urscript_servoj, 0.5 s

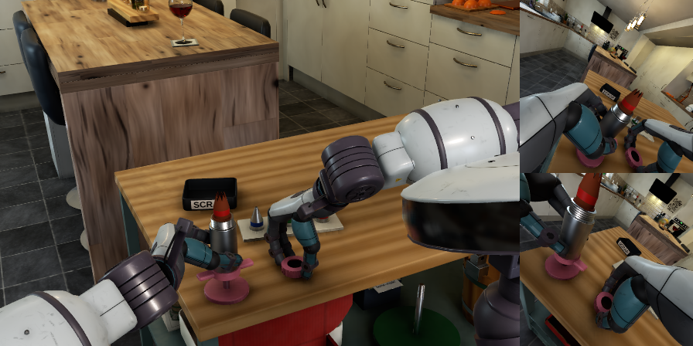R joints 143 42 -103 122 -116 68 -108, 698 -32 22, 0 0 -100, 96 27 0, 42, tips 22 23 153, 31 86 155, 6 85 154. L joints 113 70 -79 133 38 -35 124, 695 107 84, 22 -86 -47, -97 -25 0, 39, tips 21 -26 153, 30 -85 155, 5 -85 154. Torso joints 272. Camera -120 368 647, 83 -34 -44, -39 -92 -3
servoj([2.4930, 0.7293, -1.7940, 2.1279, -2.0207, 1.1808, -1.8832]) # right
rq_move(166) # right
set_thumb([0.022, 0.023, 0.153]) # right
set_index([0.031, 0.086, 0.155]) # right
set_middle([0.006, 0.085, 0.154]) # right
servoj([1.9716, 1.2247, -1.3830, 2.3148, 0.6713, -0.6175, 2.1704]) # left
rq_move(172) # left
set_thumb([0.021, -0.026, 0.153]) # left
set_index([0.030, -0.085, 0.155]) # left
set_middle([0.005, -0.085, 0.154]) # left
set_torso([0.272])

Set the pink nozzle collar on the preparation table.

servoj([2.4956, 0.7291, -1.7919, 2.1270, -2.0159, 1.1827, -1.8859]) # right
rq_move(198) # right
set_thumb([0.022, 0.040, 0.150]) # right
set_index([0.030, 0.076, 0.152]) # right
set_middle([0.006, 0.078, 0.152]) # right
servoj([1.9714, 1.2251, -1.3830, 2.3145, 0.6720, -0.6166, 2.1710]) # left
rq_move(204) # left
set_thumb([0.024, -0.058, 0.144]) # left
set_index([0.030, -0.065, 0.149]) # left
set_middle([0.005, -0.074, 0.150]) # left
